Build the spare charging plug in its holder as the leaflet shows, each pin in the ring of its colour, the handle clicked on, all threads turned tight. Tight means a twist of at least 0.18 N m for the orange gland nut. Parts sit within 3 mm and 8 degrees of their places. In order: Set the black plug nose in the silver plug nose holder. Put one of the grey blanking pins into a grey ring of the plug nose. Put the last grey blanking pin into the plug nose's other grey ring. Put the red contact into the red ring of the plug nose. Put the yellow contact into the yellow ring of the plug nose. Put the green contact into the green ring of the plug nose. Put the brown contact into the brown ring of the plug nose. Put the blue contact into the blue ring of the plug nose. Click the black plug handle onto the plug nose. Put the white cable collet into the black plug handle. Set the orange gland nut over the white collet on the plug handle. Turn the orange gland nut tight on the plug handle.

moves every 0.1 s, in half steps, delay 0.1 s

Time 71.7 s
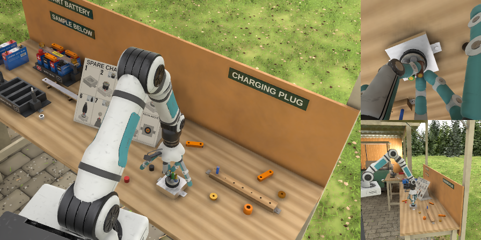C541 R505786498500600500537500593011t500486647i601468639m508510647r492511647l404468642e483638446

Ri505498496m502503500l494498496
Rt500499500i507498494r499501500l490497493
R501496497i506498495
R501484497i504499497
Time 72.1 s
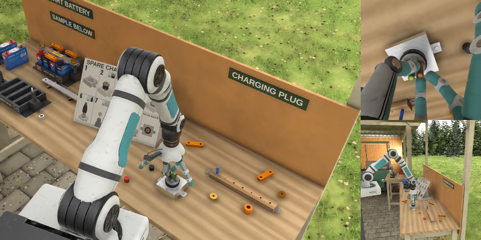C541 R505786498500600500537500593017t500484646i606465634m510513647r490513647l395465636e483638446

R501468497t500498500i504499497m501501500r499502500l496499497
R506456500i504499497m501502500l495499496
R517450504i503499497
R542454508i502499498l496499496
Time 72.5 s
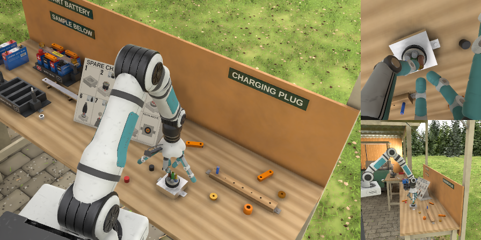C541 R507777498500600500537500593020t500482646i612464630m511515647r489515647l390464632e482634441

R567464516
R588482520i503499497
R597496525
R599508526l499500499
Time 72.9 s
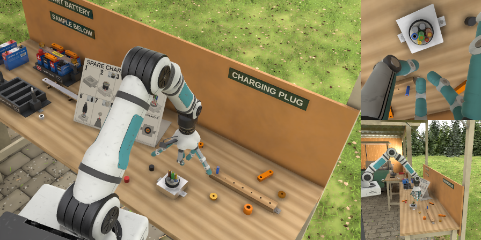C541 R524773503499600500537501593021t500482646i611464631m511515647r489515647l388464630e489637441

R599516524501500497500
R596526523
R592534523
R579540519
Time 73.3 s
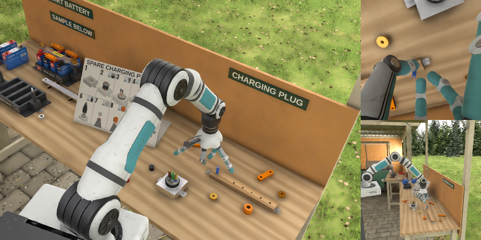C541 R545778509500600500537500593021t500482646i611464631m511515647r489515647l387464629e500649445

R563544515
R538546508
R516544502
R504536498
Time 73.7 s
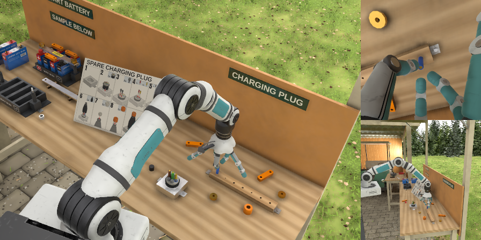C541 R554787511500600500537501593021t500482646i611464631m511515647r489515647l387464629e506659448

R499528498
R497514499
hold
R499498498
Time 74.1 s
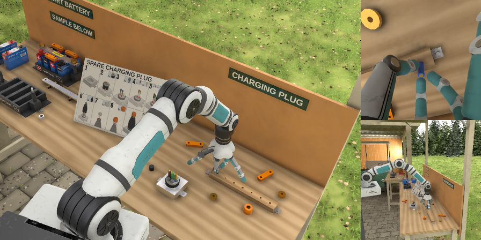C541 R554792511500600500537500593021t500482646i611464631m511515647r489515647l387464629e507664449

hold
Rt500501500m499499500r501498500
Rt500505500m497496500r503495500
hold
Rt500505500m497496500r504495499
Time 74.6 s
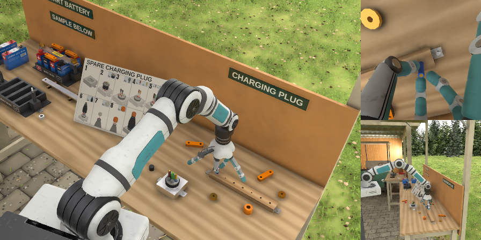C541 R554793511500600500537500593015t500485647i611464631m510513647r491513647l387464629e507664449

Rt500505500i502500498m497495500r504495499
Rt500505500m497495500r503495500
Rt500501499m499498499r501499499
Rt500504497i502499498m497497497r503497497l501500501
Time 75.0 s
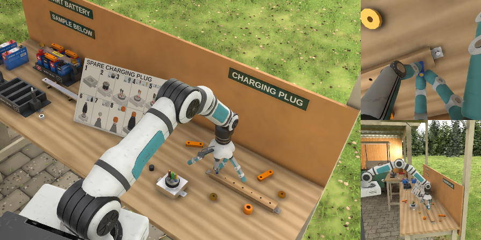C541 R554792511500600500537500593008t500488648i610465632m508510648r493509648l387464629e507664449

Rt500508495i499500500m495495495r504495495l504501504
Rt500510494i496501503m494494495r505494495l506502505
R499494498t500509495i494502505m495494496l506502505
R499482498i495501504l506502505
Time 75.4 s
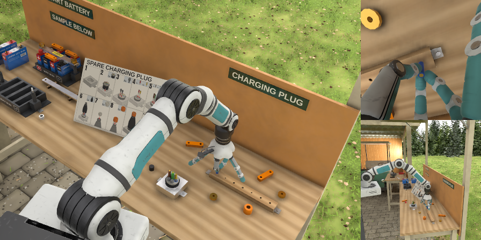C541 R554793511500600500537500593006t500489646i605466636m507510647r494509646l392465633e507664449

R499468498l506502505
R494462496i498500501l506502504
R486462493500502500500l506502504
R463466483500510500500l507502504
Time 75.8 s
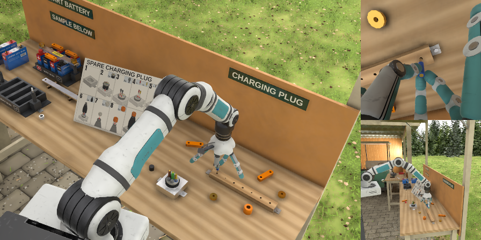C541 R553785511500600500537500593006t500489646i600467640m507510647r494509646l400468639e505658447

R438466471500522500500i497501502l507502504
R421466466500530500500i496502502l507502504
R413464462498534501500l507502503
R412466461498538501500i497501502
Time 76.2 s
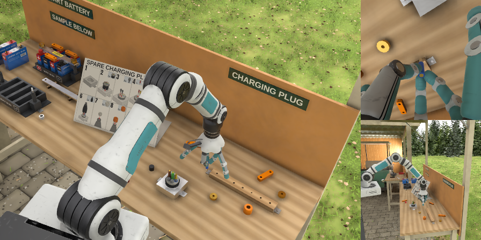C541 R537778504501600500555500583006t500489646i596469642m507510647r494509646l408470644e497644443

R412468461501538502500i495501502
R414470460501536502500
R417470461498534501500
R431474468498526501500i497501501m495493495
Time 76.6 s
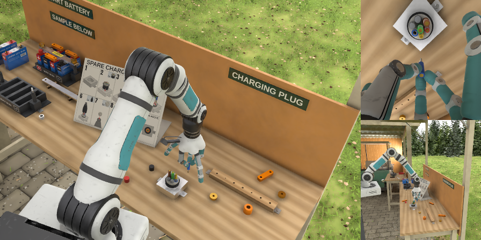C541 R519772496501600500576500565006t500489646i591470644m507510647r494509646l411471645e486632437

R449486476501516502500
R473512487
R491536495
R501542497
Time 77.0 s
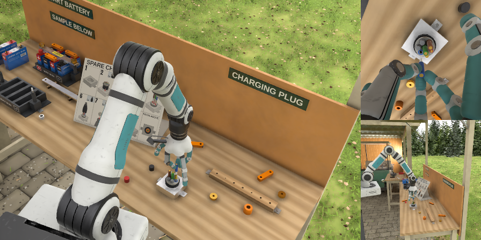C541 R511774493500600500580500559006t500489646i589471645m507509646r494509646l411471645e484631437

R503532497
R501516497500500500500
hold
hold
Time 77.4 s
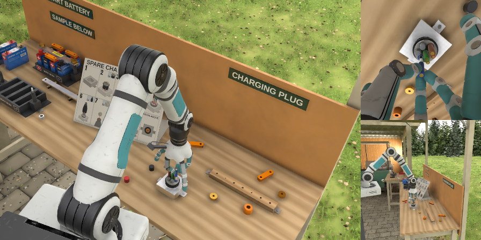C541 R511779493500600500580500560006t500489646i589471645m507509646r494509646l411471645e485633440

hold
R501502497
R501506497
R499510498
R499514498
